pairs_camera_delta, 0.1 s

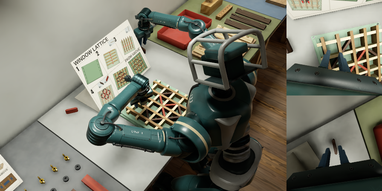R -6 -308 1772, -8 59 80, 77 -48 43, 26. L -17 40 1427, -2 45 89, 89 -40 23, 26. Base. Camera 1161, -1 -67 -74

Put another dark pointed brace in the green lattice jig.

R: position x=+0 y=+0 z=+0 | L: position x=-41 y=+19 z=-15 rotation rx=-4.1 ry=-3.2 rz=-7.2 | base forward=+0 left=+0 turn_left=+0.0
